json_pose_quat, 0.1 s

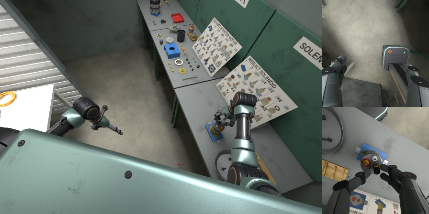R 513 -250 942, 2 2 -100, 52 86 3, 20, tips 0 -19 145, 12 18 147, -12 18 147. L 293 359 979, 0 0 -100, 0 -100 0, 126, tips 0 75 145, 12 -74 147, -12 -74 147. Base. Camera 117 17 1660, 49 12 -86, 25 -97 0
{"right": {"position": [0.513, -0.250, 0.942], "rotation": [0.006, 0.268, 0.963, 0.013], "gripper": 0.020, "thumb": [0.000, -0.019, 0.145], "index": [0.012, 0.018, 0.147], "middle": [-0.012, 0.018, 0.147]}, "left": {"position": [0.293, 0.359, 0.979], "rotation": [0.001, -1.000, -0.001, -0.001], "gripper": 0.126, "thumb": [0.000, 0.075, 0.145], "index": [0.012, -0.074, 0.147], "middle": [-0.012, -0.074, 0.147]}, "base": [0.000, 0.000, 0.000]}

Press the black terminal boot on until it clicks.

{"right": {"position": [0.513, -0.249, 0.937], "thumb": [0.000, -0.018, 0.145], "index": [0.012, 0.018, 0.146], "middle": [-0.012, 0.018, 0.146]}}
